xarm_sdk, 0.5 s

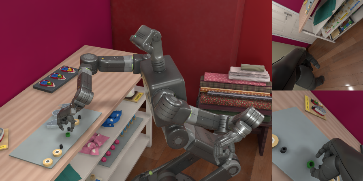R 522 49 873, -1 0 -100, 92 -39 0, 17, tips 15 24 124, 15 70 125, 7 43 74, -10 40 66, -21 39 60. L -121 465 920, 10 39 -91, -97 26 0, 12, tips 15 -27 124, 16 -65 126, 7 -44 74, -10 -40 66, -21 -39 59. Base. Camera 401 1533 1941, -13 -85 -51, -99 16 -1
right.set_servo_cartesian([522.0, 49.0, 872.8, -179.7, 0.2, 67.4])
right.set_gripper_position(153)
right.move_thumb(15.2, 24.1, 124.2)
right.move_index(15.1, 69.6, 125.5)
right.move_middle(6.6, 43.2, 74.3)
right.move_ring(-9.6, 40.5, 65.8)
right.move_little(-21.3, 38.9, 59.6)
left.set_servo_cartesian([-121.1, 465.0, 920.4, -180.0, 24.1, -104.9])
left.set_gripper_position(106)
left.move_thumb(14.7, -27.5, 124.2)
left.move_index(15.7, -65.1, 125.9)
left.move_middle(6.7, -43.7, 73.8)
left.move_ring(-9.7, -40.1, 65.8)
left.move_little(-21.4, -38.9, 59.3)
base.move(0.0, 0.0, 0.0)

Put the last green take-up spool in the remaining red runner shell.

right.set_servo_cartesian([521.9, 46.9, 872.7, -179.7, 0.2, 67.4])
right.set_gripper_position(151)
right.move_thumb(15.0, 24.3, 124.2)
right.move_index(15.0, 69.6, 124.8)
right.move_middle(6.5, 43.3, 74.4)
right.move_ring(-9.6, 40.3, 65.0)
right.move_little(-21.2, 38.9, 59.7)
left.set_servo_cartesian([-121.0, 464.9, 920.5, -180.0, 24.1, -104.9])
left.move_thumb(14.8, -27.5, 124.1)
left.move_index(15.6, -65.2, 125.9)
left.move_middle(6.6, -43.7, 73.2)
left.move_ring(-9.7, -40.1, 65.9)
left.move_little(-20.8, -39.0, 58.7)
